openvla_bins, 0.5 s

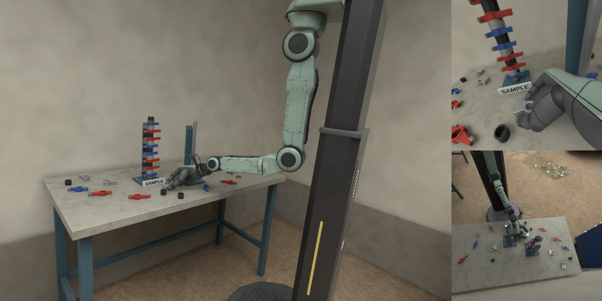R -273 166 1220, -75 65 -15, -37 -23 90, 26, tips 19 25 149, 20 88 149, 8 52 90, -13 48 80. Base. Camera 1205, 9 -97 -21

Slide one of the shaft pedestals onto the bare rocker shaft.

128 129 128 128 128 128 44 128 132 128 128 126 128 128 128 128 128 128 128 128 128 128
